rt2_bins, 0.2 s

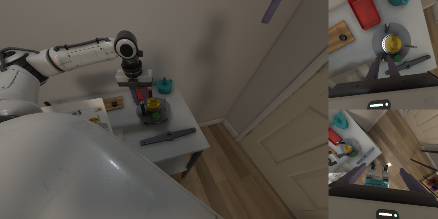R 439 -31 1335, 0 0 -100, 0 -100 0, 128. L 384 354 993, 8 5 -100, 57 -82 0, 28. Base. Head 35 48. Camera 135 45 1364, 55 38 -74, 57 -82 0

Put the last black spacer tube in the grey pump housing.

0 128 128 128 128 128 128 0 126 132 143 128 128 129 199 128 128 128 128 128
